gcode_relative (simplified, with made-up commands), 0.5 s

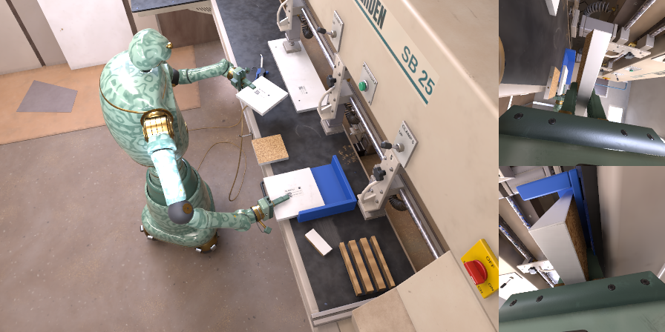R 497 -470 922, 97 24 0, 0 0 -100, 18. L 499 100 1024, 48 -88 0, 0 -1 100, 18. Base. Camera 202 -1274 2379, 10 57 -82, 97 -24 -4

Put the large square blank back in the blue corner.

T1 G91 G1 X0.1 Y-0.5 Z-1.1 A-0.2 B0.6 C0.1 S32.9
T2 G91 G1 X-0.3 Y-0.1 Z-0.2 A0.0 B0.0 C0.0 S0.4
